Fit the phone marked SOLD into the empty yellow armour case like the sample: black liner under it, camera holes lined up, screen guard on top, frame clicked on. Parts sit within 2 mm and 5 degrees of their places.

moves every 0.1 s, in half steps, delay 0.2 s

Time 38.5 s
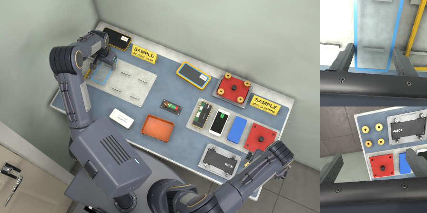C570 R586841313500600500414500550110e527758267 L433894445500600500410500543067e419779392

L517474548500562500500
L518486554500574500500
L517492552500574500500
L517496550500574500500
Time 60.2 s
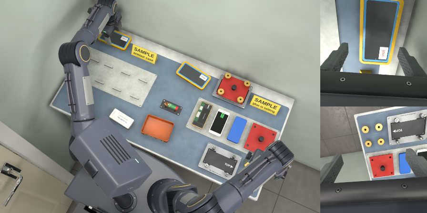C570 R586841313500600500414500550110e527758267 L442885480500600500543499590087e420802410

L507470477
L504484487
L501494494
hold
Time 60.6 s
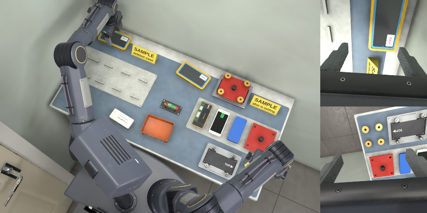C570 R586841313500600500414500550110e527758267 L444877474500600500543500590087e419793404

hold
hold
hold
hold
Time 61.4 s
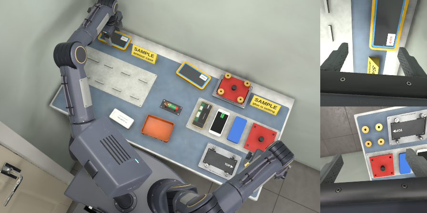C570 R586841313500600500414500550110e527758267 L444877474500600500543500590087e419793404

done
